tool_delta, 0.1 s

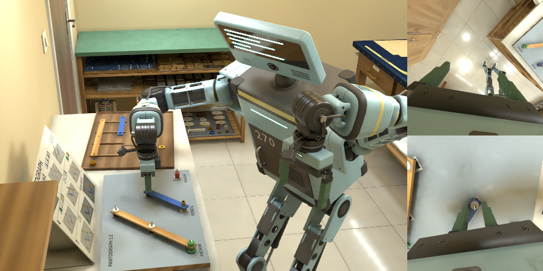R -178 1003 1489, 0 100 0, -13 0 99, 29. L 239 679 994, 0 100 0, -61 0 79, 110. Base. Camera 1067, 1 47 88, 100 -1 0

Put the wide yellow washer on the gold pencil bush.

R496524478500500499508 L500500500 B500500500
